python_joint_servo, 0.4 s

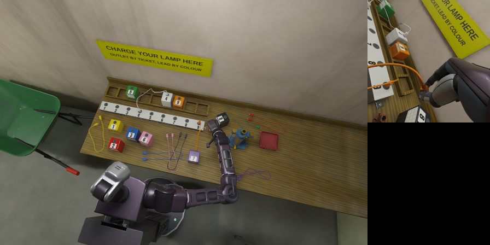R joints 25 66 -32 97 80 -31 -29, 544 -308 208, 40 3 -92, 74 58 34, 2, tips 13 28 104, 13 49 105, 6 38 53, -9 35 47, -18 35 43. Torso joints 814. Base. Camera 68 -261 1387, 36 9 -93, 21 -98 -1
arm.servo_j([0.444, 1.144, -0.552, 1.690, 1.388, -0.547, -0.498])
arm.gripper.move(0.002)
arm.move_thumb(0.013, 0.028, 0.104)
arm.move_index(0.013, 0.049, 0.105)
arm.move_middle(0.006, 0.038, 0.053)
arm.move_ring(-0.009, 0.035, 0.047)
arm.move_little(-0.018, 0.035, 0.043)
torso.move(0.814)
base.move(0.000, 0.000, 0.000)

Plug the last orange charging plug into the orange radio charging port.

arm.servo_j([0.438, 1.220, -0.438, 1.733, 1.481, -0.508, -0.247])
arm.gripper.move(0.000)
arm.move_thumb(0.017, 0.050, 0.095)
arm.move_index(0.017, 0.028, 0.096)
